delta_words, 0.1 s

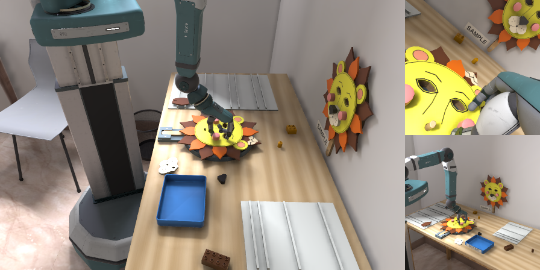R 65 645 808, -1 100 0, 97 1 -23, 23, tips 20 18 125, 15 70 125, 6 43 74. Base. Camera 695, 0 62 78, 100 0 0

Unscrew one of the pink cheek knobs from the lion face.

R left 8 up 2 near 14 cw 2 close 5t495506499i500500500m500500501
